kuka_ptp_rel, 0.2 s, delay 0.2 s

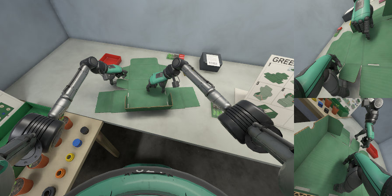R joints 49 12 -44 54 71 -68 -69, 550 -34 17, 3 1 -100, 8 100 1, 48, tips 16 2 124, 14 85 125, 6 44 73, -10 40 65, -21 39 58. L joints 39 20 -21 62 56 -60 -46, 611 183 32, 6 -5 -100, -69 72 -8, 28, tips 14 -16 107, 16 -76 108, 6 -43 74, -10 -40 66, -22 -39 60. Torso joints 304. Base. Head 1 51. Camera 101 3 570, 58 1 -81, 2 -100 0

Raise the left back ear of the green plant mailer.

R: PTP_REL {A1 0.00, A2 0.02, A3 0.03, A4 -0.03, A5 0.04, A6 -0.01, A7 -0.06}
R: GRIP(47.9)
L: PTP_REL {A1 0.02, A2 -0.03, A3 -0.03, A4 0.00, A5 -0.05, A6 0.00, A7 0.05}
L: GRIP(25.0)
